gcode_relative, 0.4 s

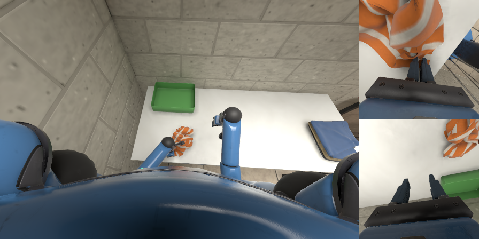R 445 -200 234, 26 0 -97, 0 100 0, 51. L 301 88 14, 0 0 -100, -97 -26 0, 10. Base. Head 5 62. Camera 94 5 925, 47 4 -88, 9 -100 0

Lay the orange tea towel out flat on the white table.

T2 G91 G1 X3.3 Y0.6 Z-1.0 A0.0 B0.0 C0.0 S2.8
